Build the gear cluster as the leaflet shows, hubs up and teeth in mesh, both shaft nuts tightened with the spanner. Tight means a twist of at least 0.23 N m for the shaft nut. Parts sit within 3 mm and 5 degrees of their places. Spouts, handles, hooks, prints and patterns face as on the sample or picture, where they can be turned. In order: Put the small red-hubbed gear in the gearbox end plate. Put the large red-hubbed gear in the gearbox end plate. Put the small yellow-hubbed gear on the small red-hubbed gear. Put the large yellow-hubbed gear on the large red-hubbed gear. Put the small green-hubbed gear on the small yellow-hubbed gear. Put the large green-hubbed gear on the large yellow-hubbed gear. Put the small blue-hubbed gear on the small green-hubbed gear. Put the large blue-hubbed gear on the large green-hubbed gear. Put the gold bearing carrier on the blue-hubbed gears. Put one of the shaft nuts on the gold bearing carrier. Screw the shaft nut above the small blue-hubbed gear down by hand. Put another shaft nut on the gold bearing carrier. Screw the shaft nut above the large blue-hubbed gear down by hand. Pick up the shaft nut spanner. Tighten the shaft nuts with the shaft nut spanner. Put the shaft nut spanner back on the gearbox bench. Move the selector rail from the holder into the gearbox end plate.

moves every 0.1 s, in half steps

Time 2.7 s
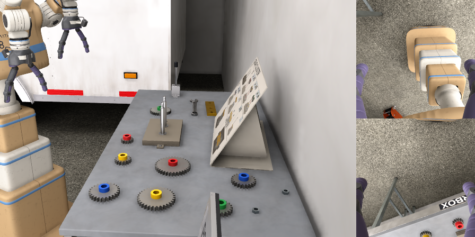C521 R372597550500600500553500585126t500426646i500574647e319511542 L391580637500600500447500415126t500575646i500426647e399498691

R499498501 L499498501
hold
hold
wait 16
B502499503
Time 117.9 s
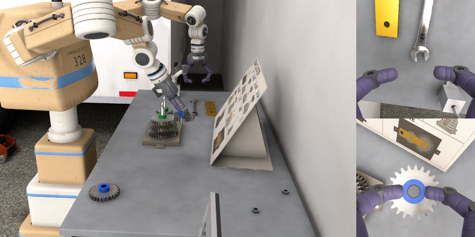C521 R503605527549585519537500407022t500478630i500517630e450524467 L521620666500600500401500485043t500530630i500470630e468536674

R465476607500474500500e529474566
R467476606500474500500e528480567
R467476606501474501500e525484567
R467478606501474501500e522488570
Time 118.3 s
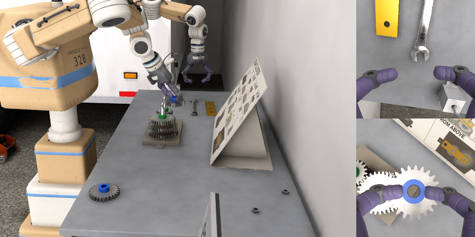C521 R496601550545585528554500416022t500478630i500517630e456519481 L521620666500600500401500485043t500530630i500470630e468536674

R466482603500474500500e519492573
R468486601501474499500e516496570
R468496601503474500500e516504570
R470506590501476501500
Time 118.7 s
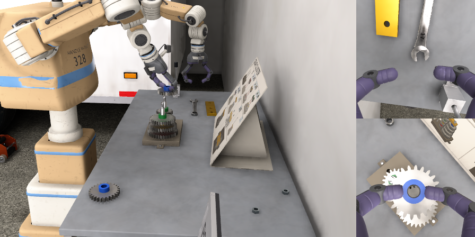C521 R489599572539585536568500427022t500478630i500517630e459518497 L521620666501600500401500485043t500530630i500470630e468536674

R479516560500484500500
R487522529501492499500
R493514507
hold
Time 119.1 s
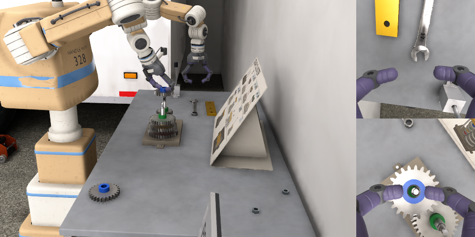C521 R487603581536585539574500433022t500478630i500517630e461521504 L521621666500600500401500485043t500530630i500470630e468536674

R497496497
R497496497500498500500
hold
hold
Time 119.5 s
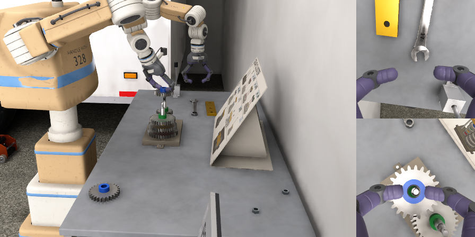C521 R487604581535585539575500433022t500478630i500517630e461521504 L521620666500600500401500485043t500530630i500470630e468536674

hold
hold
hold
R498496496
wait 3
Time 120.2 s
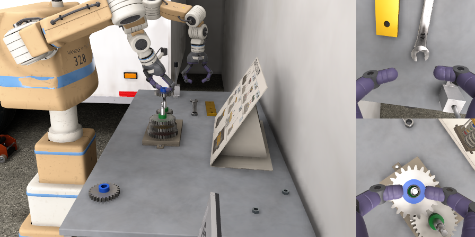C521 R487604581535585539575500433022t500478630i500517630e461521504 L521620666500600500401500485043t500530630i500470630e468536674

R498510496503500500500
R500524494504500498500
R500534494
R497534497
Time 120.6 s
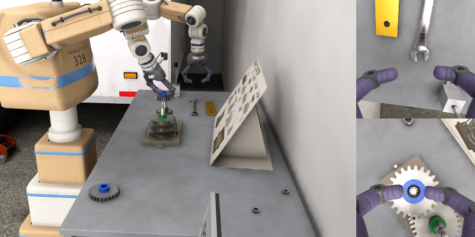C521 R487609580536584541575500433022t500478630i500517630e463525503 L521620666500600500401500485043t500530630i500470630e468536674

R496532499
R497526497
R497522497
R497516497
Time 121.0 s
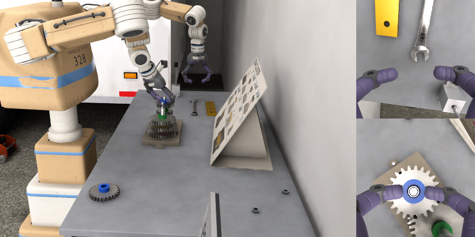C521 R487615580536584541575500433022t500478630i500517630e464530503 L521620666501600500401500485043t500530630i500470630e468536674

R497508497
hold
R497498497
hold
Rt500510495i500484492
Rt500504499i500494498
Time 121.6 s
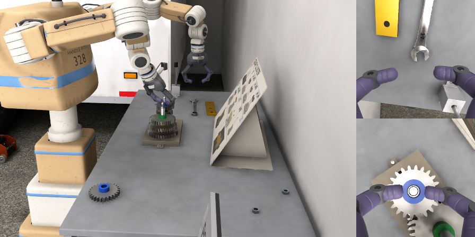C521 R487617580536584541575500433022t500478630i500517630e465531503 L521620666500600500401500485043t500530630i500470630e468536674

Rt500499500i500501500
Rt500497500i500503500
R499500499t500495500i500505500
Rt500490500i500513500
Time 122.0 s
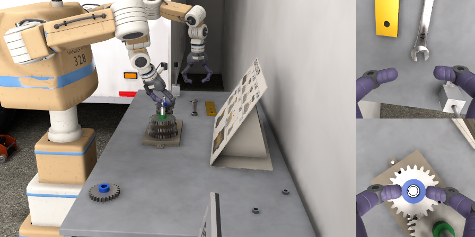C521 R487617580536584541575500433028t500475630i500520630e465531503 L521620666500600500401500485043t500530630i500470630e468536674

Rt500489501i500514500
Rt500491501i500513500
Ri500509500
Rt500499503i500499500
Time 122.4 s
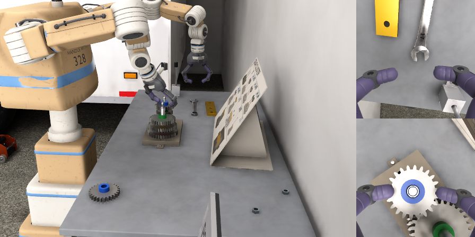C521 R487617580536584541575501433052t500465630i500534630e465531503 L521620666500600500401500485043t500530630i500470630e468536674

R496496499t500505501i500489498
R496480499t500510499i500482495
R497460494500504500500t500511498i500483494
R494438480499522501500t500499500i500505503
